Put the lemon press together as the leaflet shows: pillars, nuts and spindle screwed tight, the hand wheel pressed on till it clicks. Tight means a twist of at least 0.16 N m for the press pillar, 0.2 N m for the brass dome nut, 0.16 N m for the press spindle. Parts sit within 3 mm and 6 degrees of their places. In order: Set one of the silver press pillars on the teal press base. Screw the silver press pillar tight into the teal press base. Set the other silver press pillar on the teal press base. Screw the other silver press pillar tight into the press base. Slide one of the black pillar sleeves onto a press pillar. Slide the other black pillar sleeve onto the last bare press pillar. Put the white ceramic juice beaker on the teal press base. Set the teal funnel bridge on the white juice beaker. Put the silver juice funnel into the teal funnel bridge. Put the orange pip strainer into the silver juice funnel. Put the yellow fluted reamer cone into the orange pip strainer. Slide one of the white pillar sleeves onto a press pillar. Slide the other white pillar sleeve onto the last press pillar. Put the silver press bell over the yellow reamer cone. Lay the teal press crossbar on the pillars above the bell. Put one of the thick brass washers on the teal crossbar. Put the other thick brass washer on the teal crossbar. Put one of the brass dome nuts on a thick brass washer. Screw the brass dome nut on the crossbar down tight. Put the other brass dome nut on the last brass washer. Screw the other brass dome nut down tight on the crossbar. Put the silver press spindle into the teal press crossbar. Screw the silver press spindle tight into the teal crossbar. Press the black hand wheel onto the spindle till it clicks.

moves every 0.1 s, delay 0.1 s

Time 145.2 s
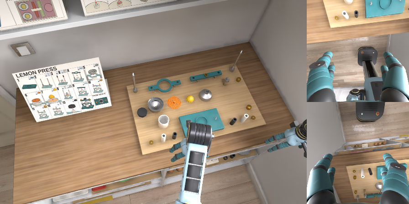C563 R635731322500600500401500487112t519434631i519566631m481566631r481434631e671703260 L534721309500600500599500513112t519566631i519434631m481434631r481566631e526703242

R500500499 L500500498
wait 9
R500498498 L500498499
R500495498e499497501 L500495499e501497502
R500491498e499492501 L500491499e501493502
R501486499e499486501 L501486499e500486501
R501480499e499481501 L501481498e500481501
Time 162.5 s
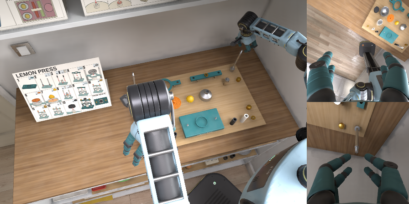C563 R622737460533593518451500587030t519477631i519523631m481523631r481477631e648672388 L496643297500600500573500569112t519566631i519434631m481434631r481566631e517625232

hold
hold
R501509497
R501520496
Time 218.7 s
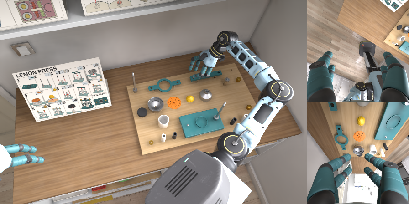C563 R545728411452586485529500404029t519477631i519523631m481523631r481477631e607678350 L412643275500600500572500569112t519566631i519434631m481434631r481566631e434624211

R412497512502521495500e456500530 Le500500501
R412500511501521495500
R412501510501521495500
R412503509501521495500
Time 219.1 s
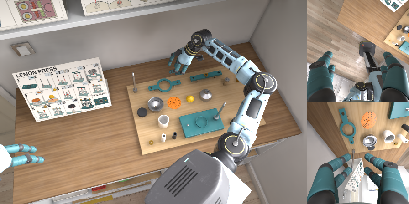C563 R519727416455589496507499400029t519477631i519523631m481523631r481477631e594679359 L412643275500600500572500569112t519566631i519434631m481434631r481566631e434624211

R412505508501521495500
R412507508501520495500
R414509506501517496500
R422511504501513497500
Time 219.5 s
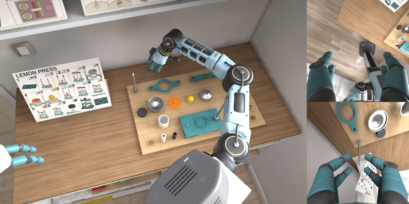C563 R492729419460592505485499401029t519477631i519523631m481523631r481477631e573679367 L412643275500600500572500569112t519566631i519434631m481434631r481566631e434624211

R433513502501509498500
R454516501
R473517500
R489514499
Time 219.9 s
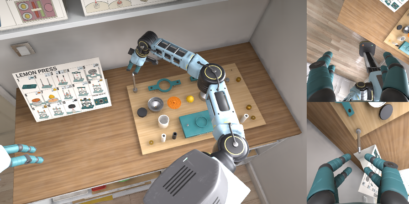C563 R470733420464593509474499403029t519477631i519523631m481523631r481477631e551680368 L412643275500600500572500569112t519566631i519434631m481434631r481566631e434624211

hold
hold
hold
R500500499
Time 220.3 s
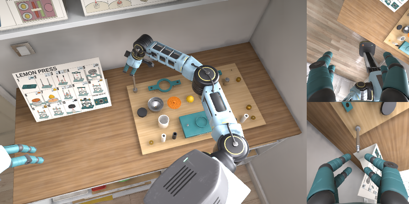C563 R467736421464593510473500404029t519477631i519523631m481523631r481477631e547681367 L412643275500600500572500569112t519566631i519434631m481434631r481566631e434624211

hold
hold
hold
hold
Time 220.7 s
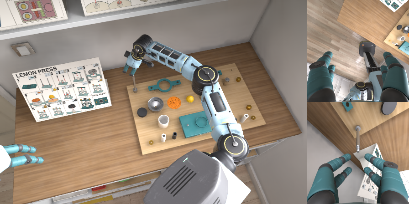C563 R467736421464593510473500404029t519477631i519523631m481523631r481477631e547681367 L412643275500600500572500569112t519566631i519434631m481434631r481566631e434624211

hold
hold
R502499499
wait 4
R502510498
R502521497
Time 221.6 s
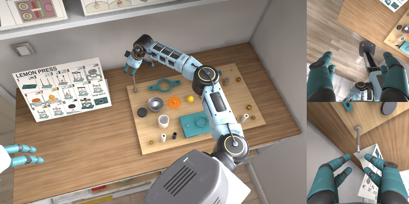C563 R467736421464593510473500404029t519477631i519523631m481523631r481477631e547681367 L412643275500600500572500569112t519566631i519434631m481434631r481566631e434624211

R502532498500499500500
R501537498
R501534499
R501527498
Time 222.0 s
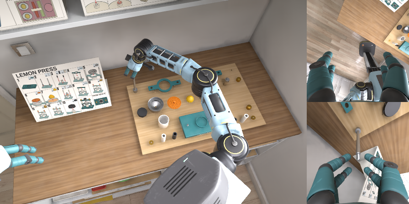C563 R468744421464593510474500404029t519477631i519523631m481523631r481477631e547685367 L412643275500600500572500569112t519566631i519434631m481434631r481566631e434624211

R501517498
hold
hold
Rt500505500i500495500m500496500r500505500
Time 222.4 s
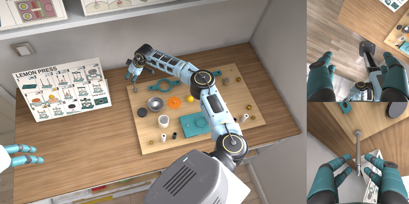C563 R468751420464593510474500403029t519477631i519523631m481523631r481477631e546688366 L412643275500600500572500569112t519566631i519434631m481434631r481566631e434624211

hold
Rt500505500i500495500m500496500
Rt500505500i500495500m500496500r500505500
Rt500505500i500495500m500496500r500504500
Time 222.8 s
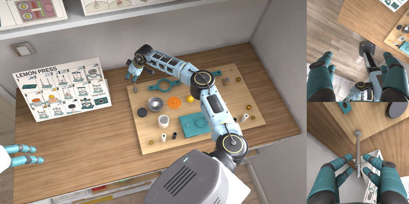C563 R468752420464593510474500403021t519482631i519519631m481519631r481481631e546688366 L412643275500600500572500569112t519566631i519434631m481434631r481566631e434624211

Rt500505500i500495500m500496500r500504500
Rt500505500i500495500m500496500r500504500
Rt500505500i500495500m500496500r500504500
Rt500501500i500499500m500496500r500504500
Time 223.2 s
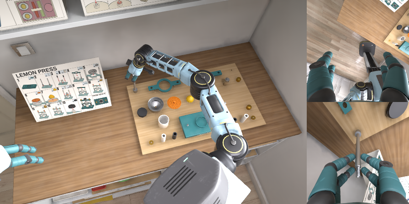C563 R468752420464593510474500403010t519487631i519514631m481515631r481486631e546688366 L412643275500600500572500569112t519566631i519434631m481434631r481566631e434624211

Rt500499499m500496500r500504500
Ri500500499m500496500r500504500
Rm500496500r500504500
Rt500499500m500496500r500504500
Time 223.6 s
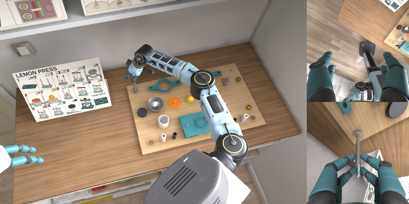C563 R468752420464593510474500403010t519487631i519514632m481510631r481490631e546688366 L412643275500600500572500569112t519566631i519434631m481434631r481566631e434624211

Rm500496500r500504500
Ri500499500m500499500r500501500
Rt500513494i500479490m500481489r500519489
Rt500526486i500462475m500465473r500535473
Rt500532478i500455460m500457458r500543458
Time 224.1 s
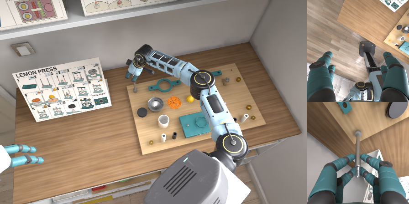C563 R468752420464593510474500403008t519488630i519512631m481506631r481494631e546688366 L412643275500600500572500569112t519566631i519434631m481434631r481566631e434624211

Ri500456461m500458460
Rm500459460
Rt500530480
Rr500541460
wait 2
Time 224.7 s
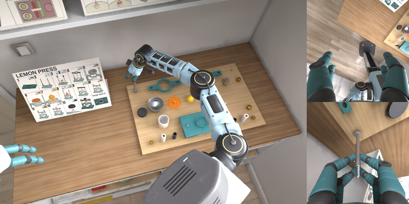C563 R468752420464593510474500403004t519490629i519511630m481505629r481496630e546688366 L412643275500600500572500569112t519566631i519434631m481434631r481566631e434624211

hold
hold
hold
hold
R501497498
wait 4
R501495498
R501491498
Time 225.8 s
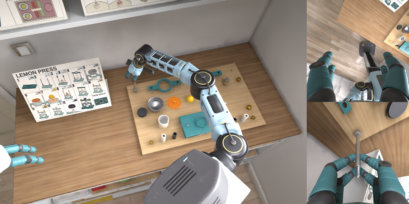C563 R468752420464593510474500403004t519490629i519511630m481505629r481496630e546688366 L412643275500600500572500569112t519566631i519434631m481434631r481566631e434624211

R501485498
R503480497
R506475494500497500500
R510472491500494500500
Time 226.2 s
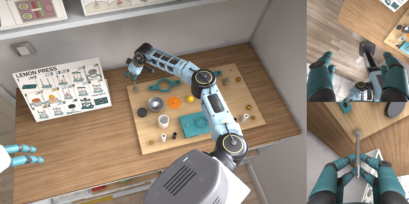C563 R468748420464593510474500403004t519490629i519511630m481505629r481496630e547686366 L412643275500600500572500569112t519566631i519434631m481434631r481566631e434624211

R515473486500487500500e520486504
R520475481500480500500
R526479475499471500500
R530482472499464500500
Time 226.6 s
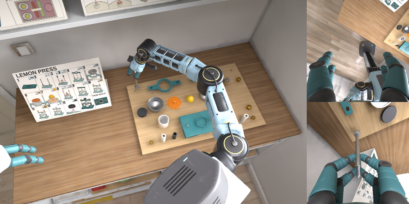C563 R471741417463593507484501401004t519490629i519511630m481505629r481496630e554682368 L412643275500600500572500569112t519566631i519434631m481434631r481566631e434625211

R533485469499456499500
R534487468499451499500
R535489467499447499500t499529481i501456460
R535491467498446499500
